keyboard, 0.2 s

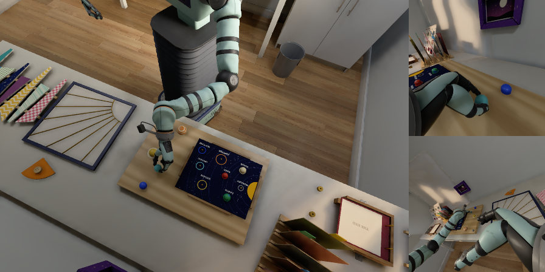R -323 478 742, 93 24 -27, -33 28 -90, 81, tips 13 -10 103, 18 89 104, 3 90 105. L -121 745 224, -45 81 -38, -64 0 77, 11, tips 13 -22 105, 13 -55 105, 5 -36 55. Base. Camera 807, 6 90 43, 100 -7 0

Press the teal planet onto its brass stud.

L> d35 r13 w4 q3 x11 thumb 0 -1 -1 index 0 2 0 middle 0 -1 -1
